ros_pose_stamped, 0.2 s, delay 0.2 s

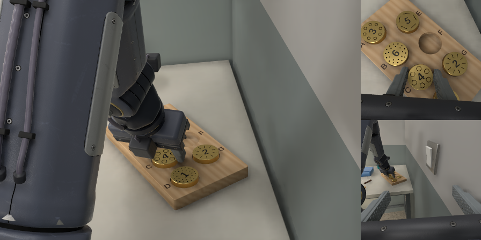R 298 26 317, 19 97 -15, 98 -17 12, 110. L 156 679 39, 18 48 -86, 94 -35 0, 44. Camera 206 -26 549, -2 84 -54, 100 -1 -6
right_pose: {position: {x: 0.2982, y: 0.0263, z: 0.3170}, orientation: {x: -0.553, y: -0.519, z: -0.527, w: 0.383}}
right_gripper: {position: 0.1100}
left_pose: {position: {x: 0.1562, y: 0.6794, z: 0.0386}, orientation: {x: -0.791, y: -0.551, z: -0.217, w: 0.153}}
left_gripper: {position: 0.0444}

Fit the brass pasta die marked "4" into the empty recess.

right_pose: {position: {x: 0.2981, y: 0.0265, z: 0.3170}, orientation: {x: -0.553, y: -0.519, z: -0.527, w: 0.383}}
left_pose: {position: {x: 0.1568, y: 0.6799, z: 0.0640}, orientation: {x: -0.791, y: -0.551, z: -0.217, w: 0.153}}
left_gripper: {position: 0.0346}
